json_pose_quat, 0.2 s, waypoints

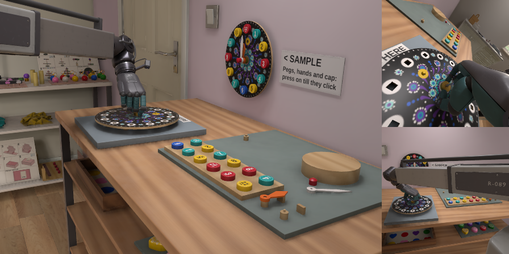R 680 330 42, 0 0 -100, -15 -99 0, 4, tips 18 30 104, 19 65 105, 7 32 70, -8 29 64, -17 31 56. Base. Camera 137 -738 350, 55 79 -27, 82 -57 2
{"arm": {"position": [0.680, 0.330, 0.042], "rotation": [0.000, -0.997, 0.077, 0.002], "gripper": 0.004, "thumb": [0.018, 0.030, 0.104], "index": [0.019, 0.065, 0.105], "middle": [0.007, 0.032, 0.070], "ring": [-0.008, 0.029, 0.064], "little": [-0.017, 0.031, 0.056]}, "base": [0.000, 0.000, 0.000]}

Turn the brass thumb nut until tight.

{"arm": {"position": [0.680, 0.330, 0.041], "rotation": [-0.003, -0.997, 0.074, 0.003], "gripper": 0.000, "thumb": [0.019, 0.037, 0.101], "index": [0.019, 0.057, 0.101], "ring": [-0.008, 0.028, 0.064], "little": [-0.016, 0.031, 0.058]}}
